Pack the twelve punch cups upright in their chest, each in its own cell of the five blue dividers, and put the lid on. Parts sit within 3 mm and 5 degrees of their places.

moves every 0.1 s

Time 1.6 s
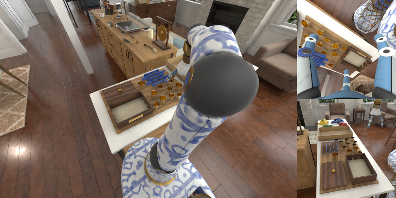C551 R544607362500600500417500445142t500418647i571541647m429541647e526532284

hold
R497501501500502500500t500506500i495497500m505497500
R493503504500504500500t500512500i490494500m510494500e499500503
R485506508500508500500t500511500i490494500m510494500e502501505
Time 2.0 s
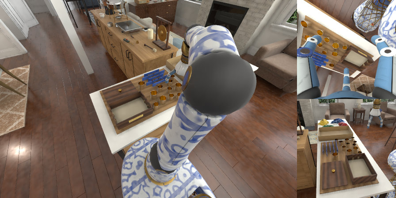C551 R542608363500600500414500449129t500427647i563536647m437536647e525532284

R476510512500513500500t500509499i491495499m509495499e505501509
R470513515500516500500t500506500i491495500m509495500e509503512
R468514516500517500500t500505500i490495500m510495500
R467514517500518500500t500506500i490494500m510494500
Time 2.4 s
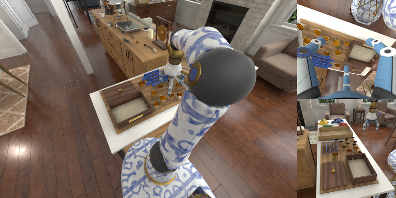C551 R529613370501600499404500472106t500436647i552530647m448530647e529533290

R466514517501518500500t500507500i490494500m510494500
R466514517501518501500t500508500i490494500m510494500
R466514517501518501500t500508500i490494500m510494500
R467514517500518500500t500508500i490494500m510494500
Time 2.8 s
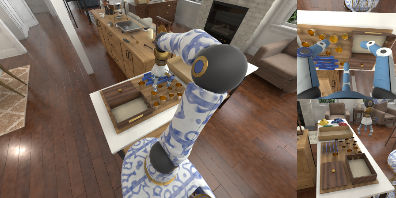C551 R514620377500600500400500499081t500446647i540523647m460523647e534536300

R466514516500518500500t500508500i490494500m510494500
R466514516501518501500t500508500i489494500m511494500e494508526
R467514517501518501500t500511500i489494500m511494500e491508526
R466514517501518500500t500512500i489494500m511494500
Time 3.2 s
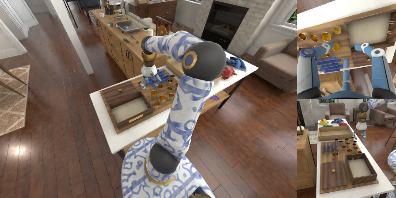C551 R499627385500600499404500526054t500457647i527516647m473516647e533541313

R467514516500518500500t500512500i495497500m505497500
R467514516500518501500t500512500i495497500m505497500
R467514517501518501500t500513500e490516528
R467514517501518500500t500504499i493496498m507496498e489517527
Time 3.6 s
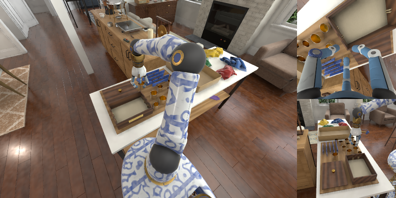C551 R485633392500600499414500552034t500473647i521512647m479512647e528547326

R467514516501518500500t500514494i480488490m520488490e489520528
R467514516501518500500t500502500i499499500m501499500e490523529
R467514516501518501500t500509498i493496497m507496497e489525528
R468513516501518501500t500497503i510506504m490506504e487525526
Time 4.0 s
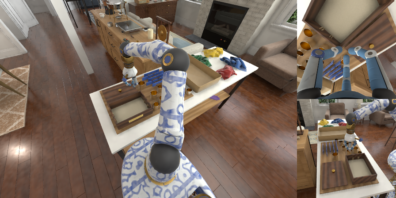C551 R470639399500600500432500573015t500481645i512507643m488507643e522557339

R470513515500517500500e484524522
R476510512500513500500e485520517
R483507508501509501500e491514511
R491503504501505501500
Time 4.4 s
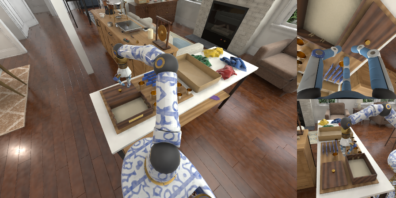C551 R461643404500600499446500584029t500477647i519511646m480511646e516567347

R497501501
hold
hold
hold
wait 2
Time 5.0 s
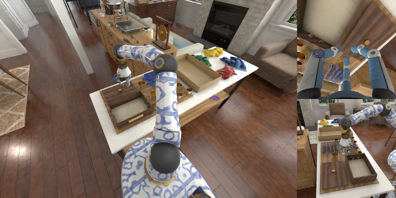C551 R460643404500600500446500584030t500477647i520511646m480511646e516567347

B500495500
B500486499
B500477498
B499469497
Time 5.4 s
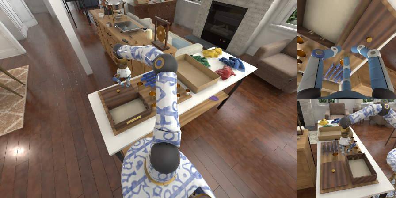C551 R460643404500600500446500584030t500477647i520511646m480511646e516567347

B499462497
B499456497
B499452496
B499449495
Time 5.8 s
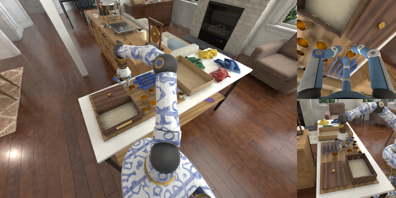C551 R460643404500600500446500584030t500477647i520511646m480511646e516567347

B499446495
B499446496
R500500500 B499447496
B499450496
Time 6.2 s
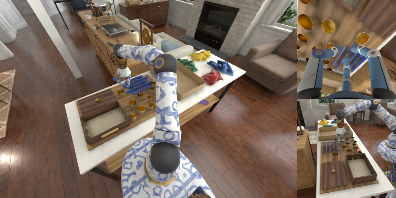C551 R460643404500600500446500584030t500477647i520511646m480511646e516567347

B499455496
B499461497
B500467498
B500475498
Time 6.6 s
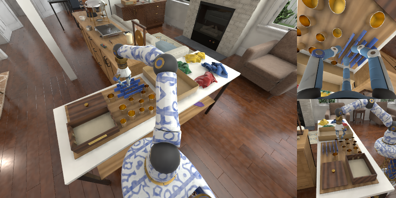C551 R460643404500600500446500584030t500477647i520511646m480511646e516567347

B500484498
B500493499
hold
hold
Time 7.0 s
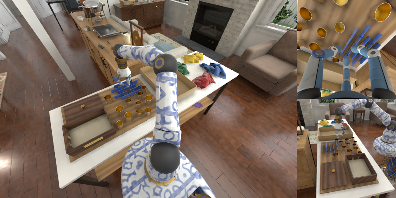C551 R460644404500600500446500584030t500477647i520511646m480511646e516567347

R499495505
R497491513
R492496527e484524515
R489507537e475537520
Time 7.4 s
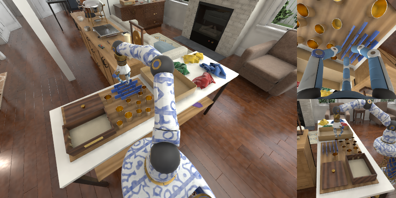C551 R458641411500600500446500584030t500477647i520511646m480511646e512572351

R491527533500501500500e476538518
R494543522
R497551513
R498551507
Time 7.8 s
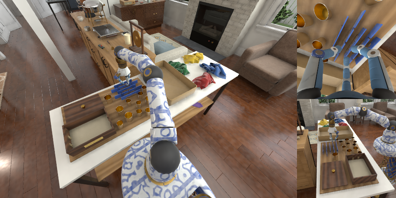C551 R456657421500600499447501585030t500477647i520511646m480511646e504588357

R499542503
R500530501
R500517500501500500500
R500507500
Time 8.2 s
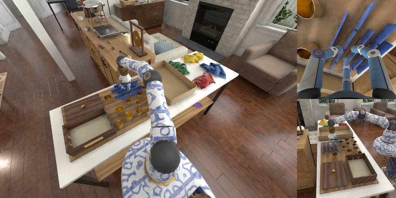C551 R456671422500600500447500585030t500477647i520511646m480511646e504594359

R500502500
hold
R500500500
hold
hold
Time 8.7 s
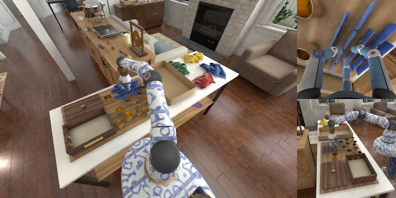C551 R456672422500600500447500585030t500477647i520511646m480511646e504594359

R499504499t500506500i497498501m503498501
R497508498
R497513498t500506500i496498500m504498500
R499515499t500506500i495497500m505497500
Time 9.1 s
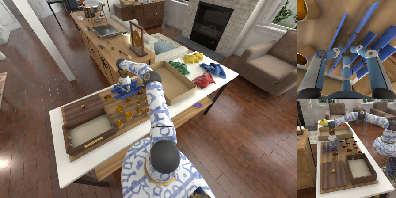C551 R455677422500600500447500585020t500483647i516510647m483509647e504596360

R500511500t500505500i495497500m505497500
R500506500t500506500i495497500m505497500
R500503499t500506500i495497500m505497500
Rt500506500i495497500m505497500
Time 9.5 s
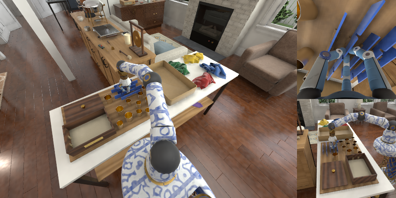C551 R455679421500600500447500585008t500490648i511507648m489507648e504598360

Rt500500499i494497499m501499499
Ri494496499
Rt500504498i497497498m503497498
R500498500t500518492i484489488m518489489
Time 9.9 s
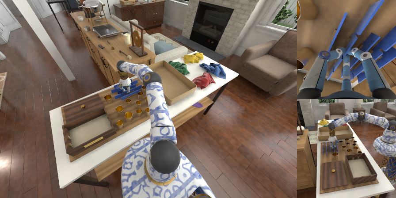C551 R455679421500600500447500585004t500489647i507505647m491506646e504598360

R500491500t500529483i471482474m531482475
R500482500t500535473i465477462m536478463
R500469500t500534474
R499458499
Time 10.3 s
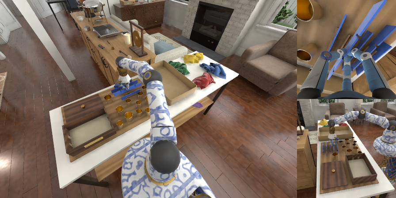C551 R455669421500600500447500585000t500492646i505505646m495505645e504594359

R495457489500501499500
R489463478500502499500
R482476465500502499500
R478488456500503499500e507478491
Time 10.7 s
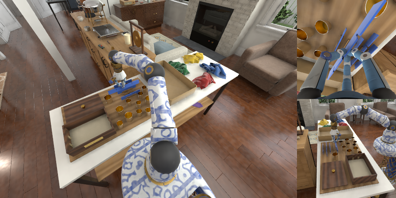C551 R448656410501600501449500586000t500492646i505505646m495505645e506582355

R476494452500503500500e504480491
R477496452499503500500
R476497451499503499500
R475498452500503499500
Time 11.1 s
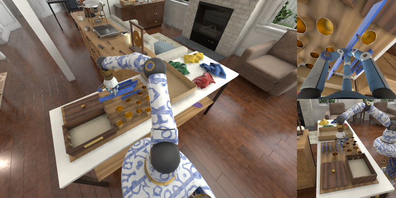C551 R438654389502600502453500589000t500492646i505505646m495505645e506573350

R476499451500503499500
R476499451499503500500
R476500452499503500500
R475500451500502499500
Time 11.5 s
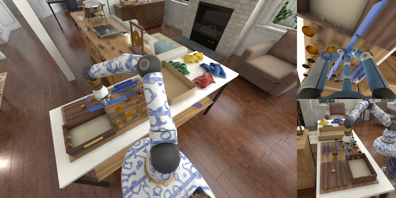C551 R427654367503600502458500591000t500492646i505505646m495505645e500567345

R476500451500502499500
R476500451500503499500
R476500452499503499500e479498492
R476500452499503500500e479503495
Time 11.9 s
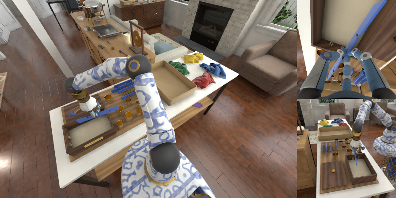C551 R416654346505600502461500592000t500492646i505505646m495505645e491564341

R477501453500503500500e480511500
R479501455500502499500e481536517
R483501465e484561531
R490501481500501500500e489577534
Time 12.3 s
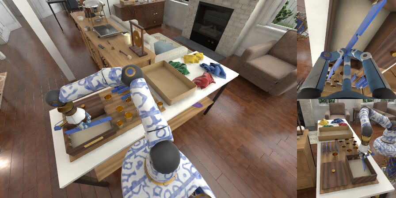C551 R408654329506600502463500593000t500492646i505505646m495505645e482578347

R496500494500502501500e494556521
Re499522507
R501500501
hold
hold
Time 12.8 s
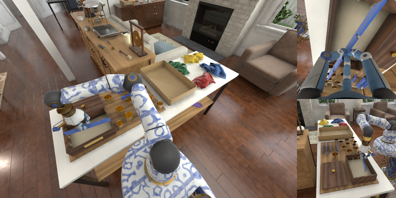C551 R407654328505600502465500594000t500492646i505505646m495505645e481593352

hold
hold
R501500501
hold
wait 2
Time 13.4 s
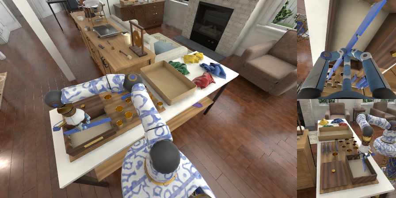C551 R408654328505600502465500594000t500492646i505505646m495505645e481593352

R498504496499500501500e501495499
R497509493499500503500e501491498
R496514492499500503500e502491498
R497516494499500503500e502492498
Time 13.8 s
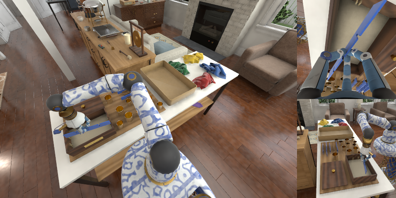C551 R406659326502600501465500594000t500492646i505505646m495505645e481590351

R498513496499497502500e501494498
R500508498499495501500e501496499
R500505499500494501500
R501504500500493500500
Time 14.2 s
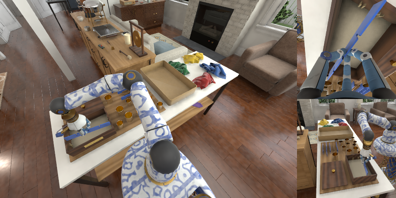C551 R406663325500600501458499591000t500492646i505505646m495505645e481588351

R501504500500493500500
R500504499500493500500
R501504499500494500500
R501503500500495500500
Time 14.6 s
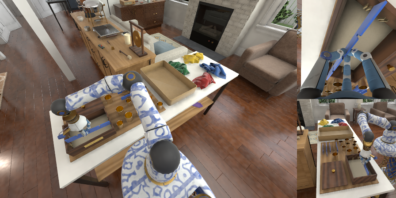C551 R406665324500600500449500586000t500492646i505505646m495505645e481590351

R500502500500496500500
hold
R501500500500499500500
R501500500
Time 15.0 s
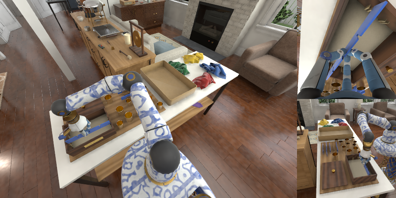C551 R406665324500600500447500585000t500492646i505505646m495505645e481590351

hold
hold
hold
R500500501500498501500
R500501501500497501500e502498500
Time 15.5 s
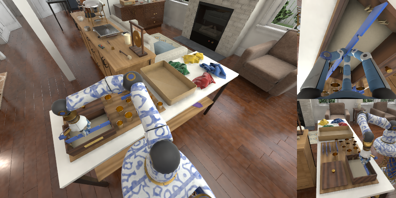C551 R406666324500600500445499584000t500492646i505505646m495505645e481590351

R500501500e501496499
hold
hold
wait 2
R500500500
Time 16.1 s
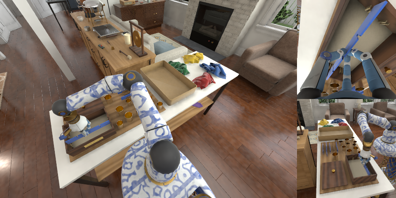C551 R406666324500600500444499583000t500492646i505505646m495505645e481589351

R499502500
R499505500500501500500e500509503
R500508499e499514504
R501511500498500499500e499519505
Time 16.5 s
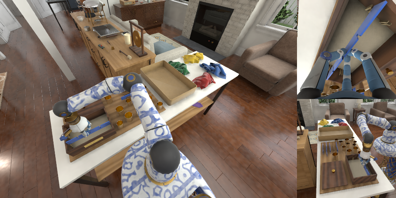C551 R406669324500600500445500584000t500492646i505505646m495505645e481593352

R500513500497500498500e498526506
R500514501496500498500e498531506
R500515501496500498500e499531505
R501514501496500498500e500521503
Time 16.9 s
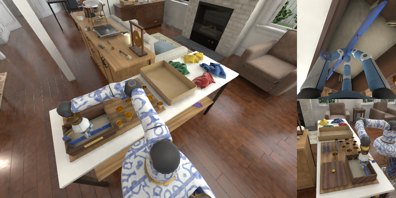C551 R406675324503600494445507583000t500492646i505506646m495505645e480605354

R502511500496500498500e500507501
R502506500
hold
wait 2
R500501500t500518489i480487484m520487485
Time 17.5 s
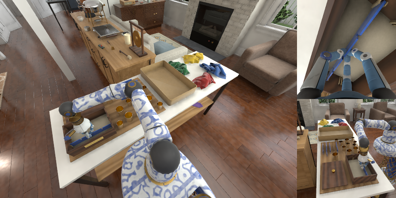C551 R406677325504600491445510583000t500492647i505506646m495505645e480607355

Rt500501500i499500500m501500500
Rt500499500i501500500m499500500
Rt500499500i501501500m499501500
Rt500499499i501500499m499500499
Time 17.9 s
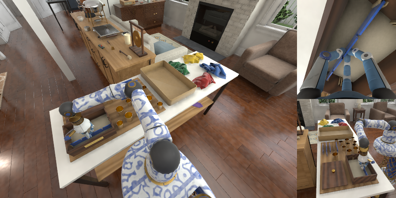C551 R406677325504600491445510583004t500489648i507507647m493507646e480607355

R500498500t500498499i501501499m499501499
R500493500t500492499i507503500m493503500
R500491500t500487499i512505500m488505501e500500500
R500494500t500491500i511504501m490504501
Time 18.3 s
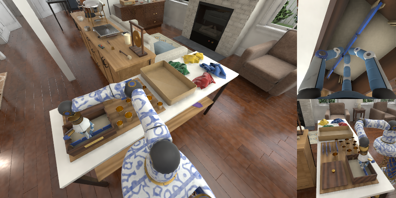C551 R406675325504600491445510583018t500481646i513510646m487509646e480607355

R500498500500500499500m493502501
hold
hold
R501494502i501500500e503491500
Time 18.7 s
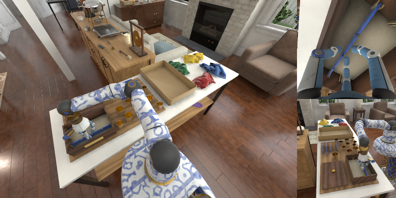C551 R406675324505599491445510583029t500477647i519512647m481511646e480607355

R503486503e506477499
R508475505e511466498
R514467507e516457496
R524465507501500501500e526457497
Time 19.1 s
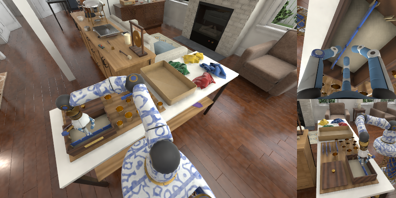C551 R410664327505600491445510583030t500477647i520512647m480511646e484593353

R532467506502500501500
R537468505502500501500
R539468505502500501500
R540469504502500500500
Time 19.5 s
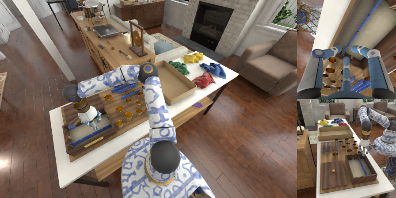C551 R425650329502600495445505584030t500477647i520512647m480511646e501579353

R540469504502500500500e542484496
R540468505e544487495
R539469505501500501500e543488492
R537471504502500501500e540492491
